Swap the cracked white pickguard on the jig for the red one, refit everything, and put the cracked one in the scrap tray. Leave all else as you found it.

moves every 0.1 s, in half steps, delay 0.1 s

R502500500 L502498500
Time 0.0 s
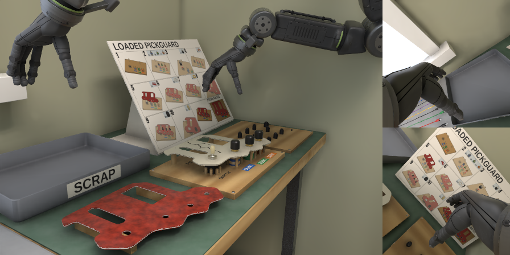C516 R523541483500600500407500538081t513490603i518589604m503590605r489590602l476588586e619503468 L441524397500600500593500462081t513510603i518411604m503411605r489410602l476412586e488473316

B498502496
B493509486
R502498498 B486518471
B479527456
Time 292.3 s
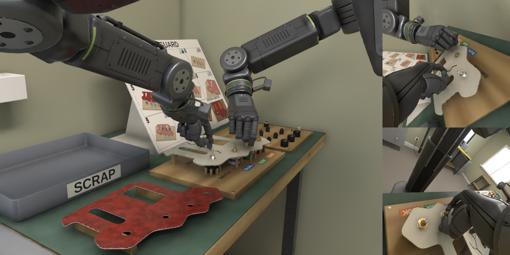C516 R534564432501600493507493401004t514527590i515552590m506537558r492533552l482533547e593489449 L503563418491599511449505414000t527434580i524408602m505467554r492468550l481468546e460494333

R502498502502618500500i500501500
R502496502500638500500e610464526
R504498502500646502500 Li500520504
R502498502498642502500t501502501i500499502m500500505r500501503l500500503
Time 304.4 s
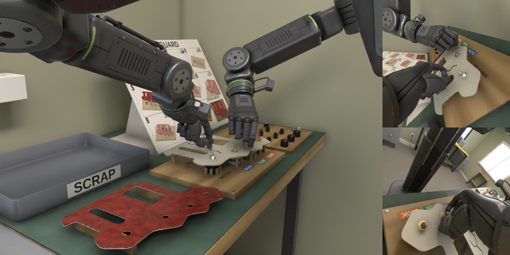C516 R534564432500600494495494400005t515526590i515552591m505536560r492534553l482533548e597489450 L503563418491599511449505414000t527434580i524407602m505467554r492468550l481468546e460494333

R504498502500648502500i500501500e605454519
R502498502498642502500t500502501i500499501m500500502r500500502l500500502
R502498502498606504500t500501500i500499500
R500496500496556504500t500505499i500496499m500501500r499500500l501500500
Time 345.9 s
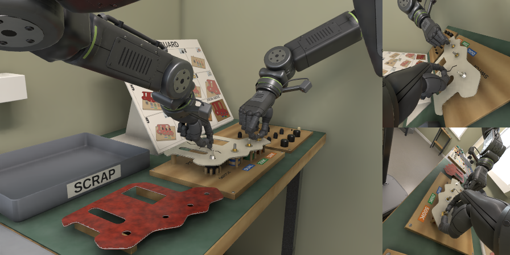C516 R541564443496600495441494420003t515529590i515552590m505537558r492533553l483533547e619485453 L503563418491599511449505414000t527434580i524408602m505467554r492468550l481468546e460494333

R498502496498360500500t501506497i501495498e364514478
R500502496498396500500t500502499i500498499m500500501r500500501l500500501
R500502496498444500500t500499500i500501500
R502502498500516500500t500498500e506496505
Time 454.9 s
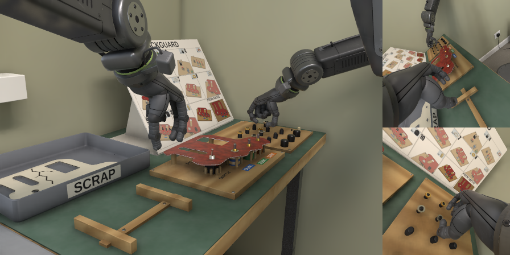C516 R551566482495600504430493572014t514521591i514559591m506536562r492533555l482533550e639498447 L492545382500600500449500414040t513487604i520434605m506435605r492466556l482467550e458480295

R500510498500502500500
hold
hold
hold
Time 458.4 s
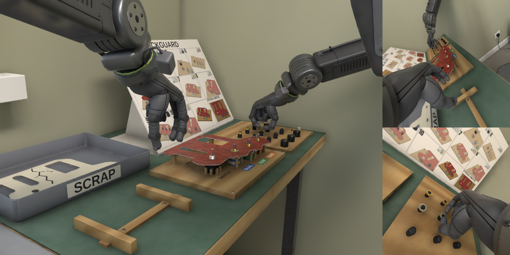C516 R551568482495600505432493573005t515526591i515549592m506537557r492534551l482533546e638499446 L492545382500600500449500414040t513487604i520434605m506435605r492466556l482467550e458480295

R497456490500498500500
R492448477500494500500
R485450450500488500500e506478505
R474456419500482500500e502484504
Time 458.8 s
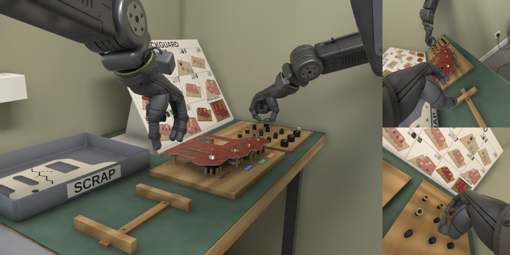C516 R551562481495600505431493572005t515526591i515549592m506537556r492534551l482534546e640497447 L492545382500600500449500414040t513487604i520434605m506435605r492466556l482467550e458480295

R465466392500478500500e494496503
R457476373500476500500e483506504
R454484364500474500500e473512505
R454490361500474500500
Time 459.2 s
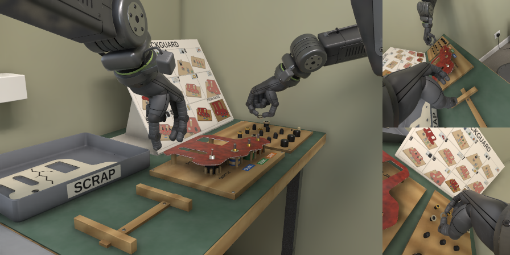C516 R546556467495600505424493565005t515526591i515549592m506537556r492534551l482534546e640495447 L492545382500600500449500414040t513487604i520434605m506435605r492466556l482467550e458480295

R456496365498474500500
R459500373498474500500
R465506388498474500500
R471508409500474500500
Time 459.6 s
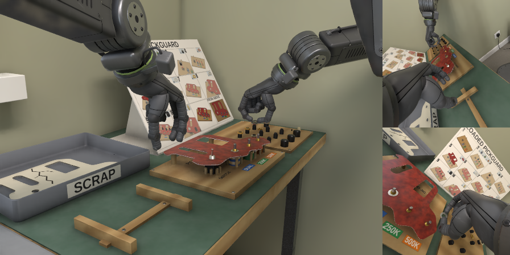C516 R539555446494600504416493554005t515526591i515549592m506537556r492534551l482534546e634498448 L492545382500600500449500414040t513487604i520434605m506435605r492466556l482467550e458480295

R479512431500476502500
R487516454500480502500
R493518473500484502500
R497518488
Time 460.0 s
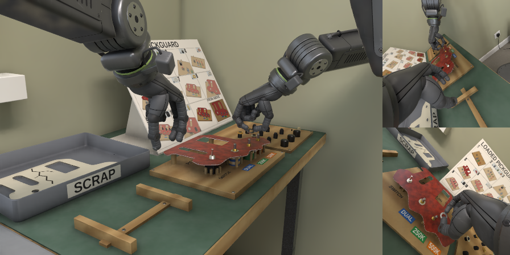C516 R535557434494600503410493543005t515526591i515549592m506537556r492534551l482534546e629502448 L492545382500600500449500414040t513487604i520434605m506435605r492466556l482467550e458480295

R501512494
hold
R502502498
hold
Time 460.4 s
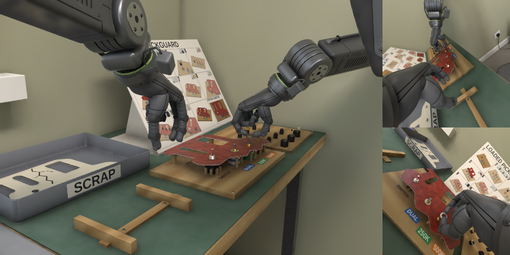C516 R534559433493600503408493539005t515526591i515549592m506537556r492534551l482534546e629503447 L492545382500600500449500414040t513487604i520434605m506435605r492466556l482467550e458480295

hold
R502500500490500503500
R504502502479500506500
R504504504471500509500
R504508504469500511500
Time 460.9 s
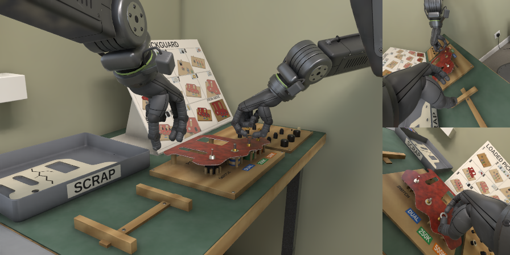C516 R534559432492600499408493539005t515526591i515549592m506537556r492534551l482534546e630503447 L492545382500600500449500414040t513487604i520434605m506435605r492466556l482467550e458480295

R504512504467500513500
R504514504469500513500e516490500
R504514502477500510500
R502514502
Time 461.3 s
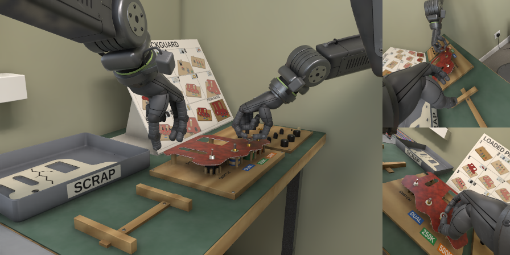C516 R534561433487597482409495540005t515526591i515549592m506537556r492534551l482534546e633502447 L492545382500600500449500414040t513487604i520434605m506435605r492466556l482467550e458480295

R502514500
R502514500t500502499i500497498
Rt500501500i500499500
Rt500499500i500501500
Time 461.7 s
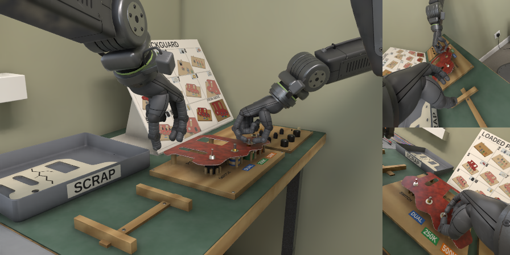C516 R534563433484596476409495541005t515526591i515549592m506537556r492534551l482534546e634502447 L492545382500600500449500414040t513487604i520434605m506435605r492466556l482467550e458480295

Ri500502500
Rt500497500i500503500
Rt500497500i500503500
Rt499494501i499508500m500500503r500500502l500500501
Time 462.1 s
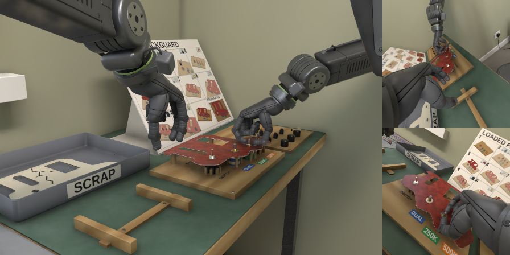C516 R534564433484596476409495541007t515524591i515551592m506537556r492534551l482534546e634502447 L492545382500600500449500414040t513487604i520434605m506435605r492466556l482467550e458480295

Rt500497500i499506500m500499504r500500503
Rt500499500m500500504l500500501
Rm500500503l500500501
Rr500500502l500500501
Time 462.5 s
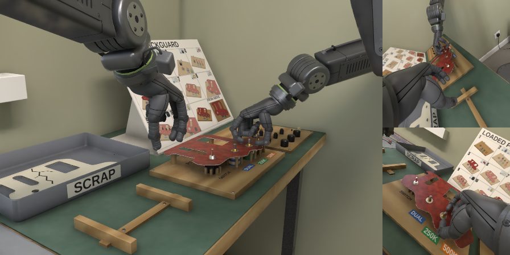C516 R534564433484596476409495541014t514520591i514558592m506537560r492534553l482534547e634502447 L492545382500600500449500414040t513487604i520434605m506435605r492466556l482467550e458480295

Rl500500501
Rm500500501l501499503
hold
Rl500500501
Rl500500501
Rl500499500
R500498498
R502490498
R502480498500502500500
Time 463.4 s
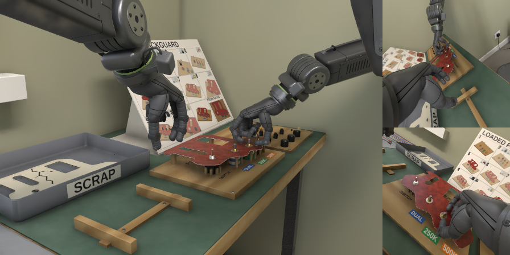C516 R534564433484596476409495541014t514521591i514558592m506537562r492534555l482533550e634502447 L492545382500600500449500414040t513487604i520434605m506435605r492466556l482467550e458480295

R502464500502506498500l500501500
R503454506506510497500
R511452533509514495500
R520460562511518493500
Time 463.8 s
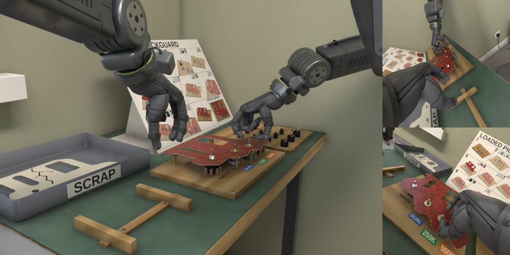C516 R534560433484596478410495543014t514521591i514558592m506537562r492534555l482533550e634501447 L492545382500600500449500414040t513487604i520434605m506435605r492466556l482467550e458480295

R526472595513522491500
R532488614513524491500
R535502624515526492500
R537516627515526492500e508484503
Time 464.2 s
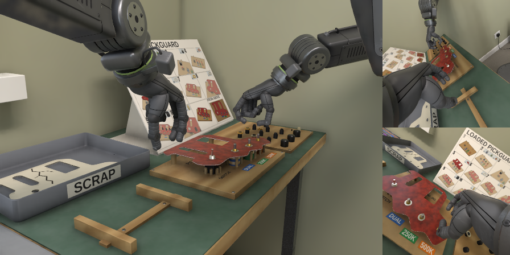C516 R537555445486598485414496551014t514521591i514558592m506537562r492534555l482533550e637497448 L492545382500600500449500414040t513487604i520434605m506435605r492466556l482467550e458480295

R534528618517528490500e500496502
R530540602517526490500
R520548575515526492500
R515550550515524492500
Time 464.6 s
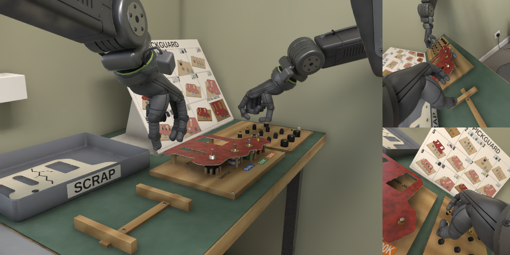C516 R542558462489599493421496561014t514521591i514558592m506537562r492534555l482533550e638495448 L492545382500600500449500414040t513487604i520434605m506435605r492466556l482467550e458480295

R507546527513522493500
R505538511513518493500
R502528502509512495500
R500518500
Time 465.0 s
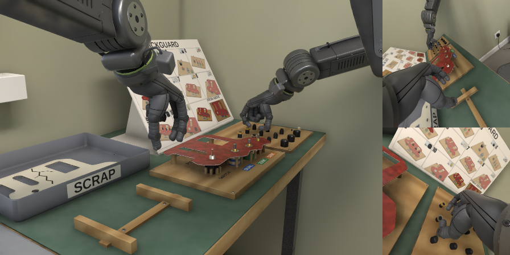C516 R544566471494600502430494571014t514521591i514558592m506537562r492534555l482533550e635500447 L492545382500600500449500414040t513487604i520434605m506435605r492466556l482467550e458480295

R500510498
hold
hold
hold
